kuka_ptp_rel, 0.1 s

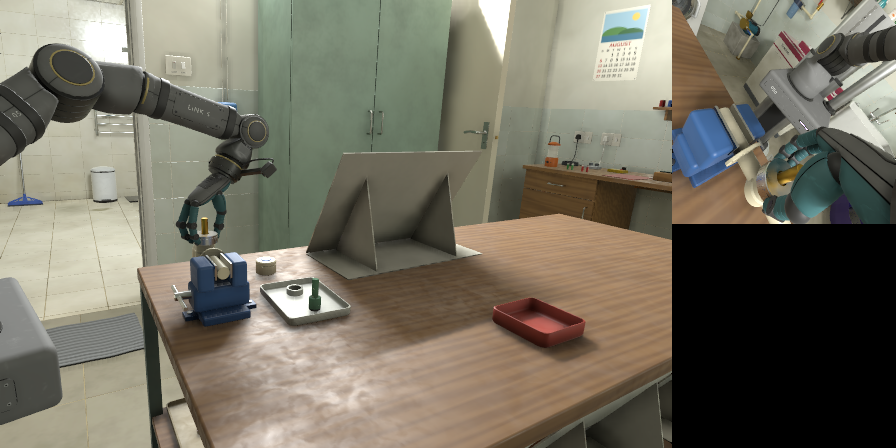R joints -35 52 -40 66 28 109 172, 457 90 115, 0 0 -100, -100 -8 0, 35, tips 8 15 104, 22 62 105, 5 64 105. Torso joints 470. Base. Camera 92 -649 350, 66 71 -25, 74 -68 4

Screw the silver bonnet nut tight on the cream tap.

GRIP(20.0)
SET_thumb({thumb_x -4.4, thumb_y -10.1, thumb_z 5.1})
SET_index({index_x 1.0, index_y 5.3, index_z 1.9})
SET_middle({middle_x 0.8, middle_y 5.2, middle_z 2.3})
